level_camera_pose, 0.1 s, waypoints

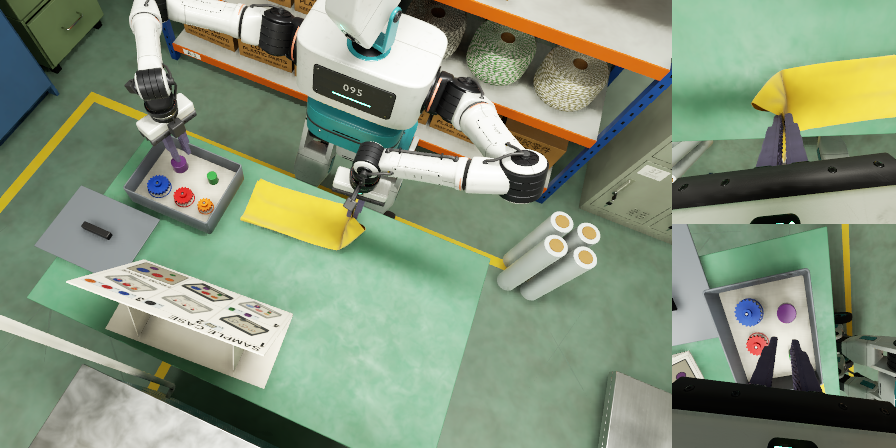R -323 1034 664, 0 100 0, 67 0 74, 22. L 131 1068 525, -2 100 1, -96 -2 28, 6. Base. Camera 1171, 7 91 42, 100 -8 0
R419758416500600500567500574022 L533767381498600501404498528006 B500500500

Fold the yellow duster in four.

R419759416500600500567500574022 L518760386495600503404494528000
